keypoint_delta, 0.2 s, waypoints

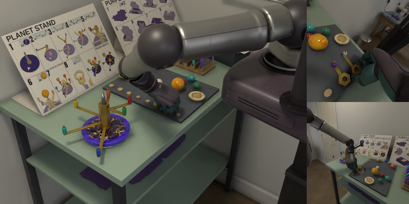R 53 739 1057, 4 96 29, 99 0 -14, 15, tips 15 25 124, 15 68 126, 6 44 74, -10 40 66, -22 39 59. Base. Camera 764, 0 56 83, 100 0 0

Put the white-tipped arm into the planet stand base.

R500500500515499498485499503t500507500i500494500m500500500r500500500l501500500 B500500500
